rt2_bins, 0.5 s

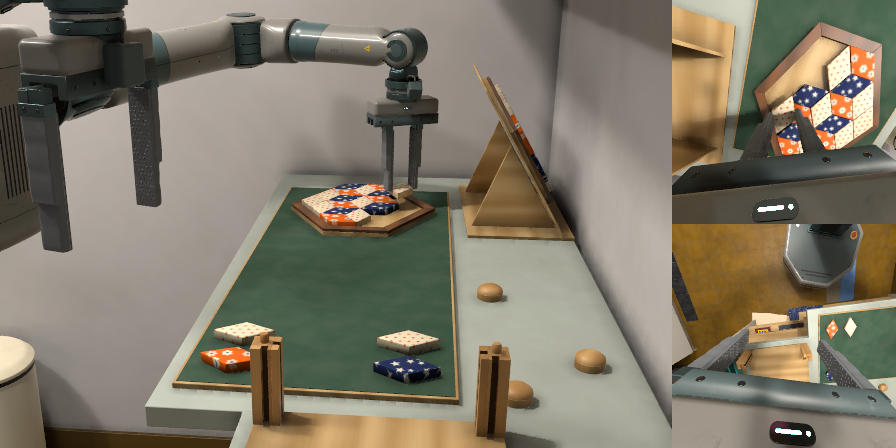R 474 -216 264, 0 0 -100, 0 100 0, 128. L 498 655 64, 0 0 -100, -77 -63 1, 40. Base. Camera 940 -812 500, -35 88 -32, 93 37 0

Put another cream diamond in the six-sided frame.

0 128 128 128 128 128 128 0 127 136 128 127 127 138 253 128 128 128
